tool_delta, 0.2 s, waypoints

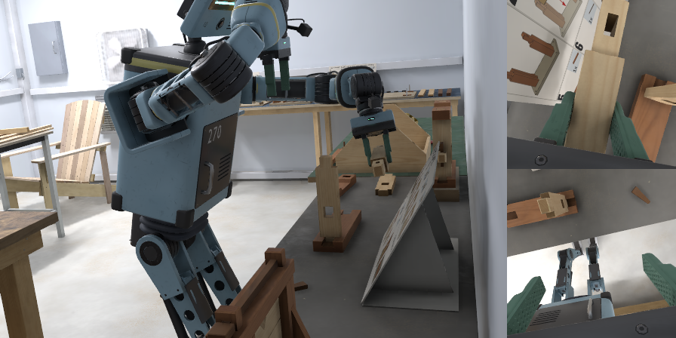R 51 120 1434, 1 100 0, -32 0 -95, 110. L 301 336 1496, 5 90 -43, -96 16 23, 38. Base. Camera 561, -2 22 98, 100 9 0

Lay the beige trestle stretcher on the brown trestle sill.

R500501500 L501500500500500500488 B502514500
